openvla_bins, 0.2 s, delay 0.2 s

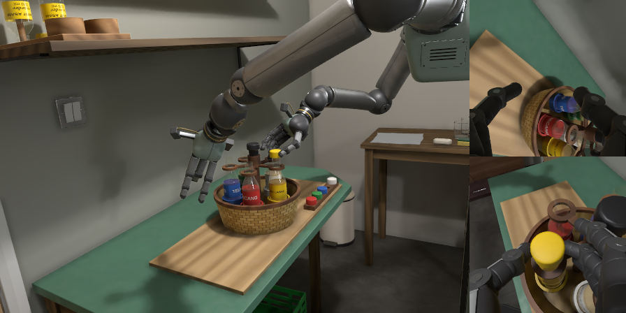R 134 -16 1179, -60 74 -31, -61 -17 78, 30, tips 0 -24 144, 23 38 153, 0 23 146, -23 37 152. L -102 17 960, -39 48 79, 4 -84 54, 58, tips 0 38 145, 23 -101 131, 0 -37 147, -23 -102 129. Camera 564, -9 -96 -26

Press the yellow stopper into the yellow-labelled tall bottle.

128 132 129 128 128 128 30 128 128 128 128 128 128 128 128 128 128 128 128 128 128 128 128 128 128 118 128 128 128 128 128 128 128 128 128 128 128 128
